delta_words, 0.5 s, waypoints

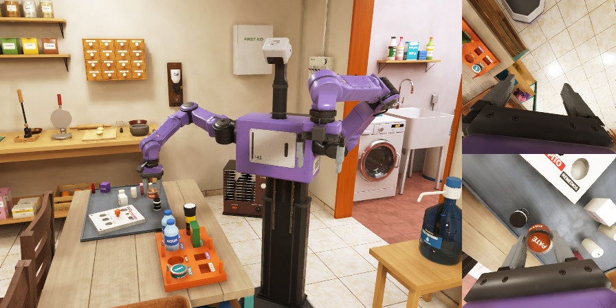R -358 617 1485, 0 100 0, -99 0 16, 51. L 242 303 912, 0 100 0, 90 0 -44, 94. Base. Camera 1534, 0 29 96, 100 0 0

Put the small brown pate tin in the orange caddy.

R right 30 up 90 near 100 tipaway 0 close 6 L right 1 away 1 tipaway 0 B500500500
